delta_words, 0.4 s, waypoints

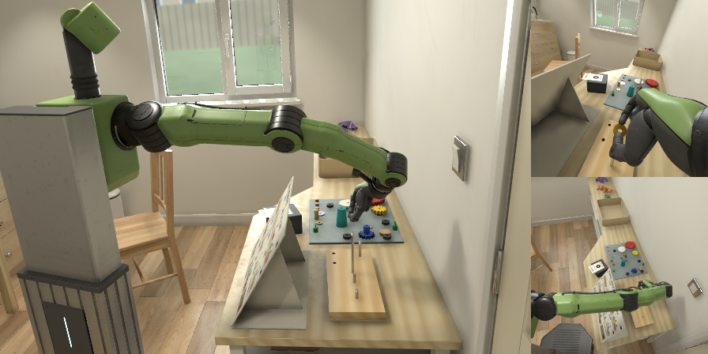R 207 533 1160, -40 91 4, 10 0 100, 9, tips 17 30 107, 19 62 109, 6 45 63, -10 43 56. Base. Camera 737, -2 32 95, 100 6 0

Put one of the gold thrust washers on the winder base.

R right 17 down 33 near 8 cw 15 close 9t500503498i501494497m500500500r500500500
